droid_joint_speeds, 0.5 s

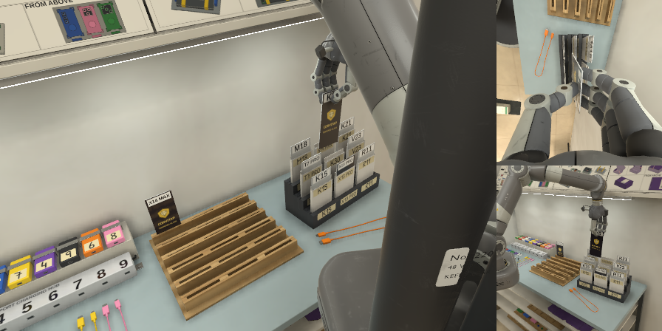R joints -43 34 -65 89 16 89 -87, 646 18 408, 11 15 -98, 84 52 17, 0, tips 0 -11 174, 30 8 177, 0 8 177, -30 8 177. Torso joints 822. Camera -204 263 735, 85 2 -53, -5 -99 -11

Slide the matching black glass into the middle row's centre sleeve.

[0.37, 0.26, 0.20, -0.27, 0.14, 0.05, -0.15, 1.00, 0.000, 0.000, 0.000, 0.000, 0.000, 0.000, 0.000, 0.000, 0.000, 0.000, 0.000, 0.000, 0.000]
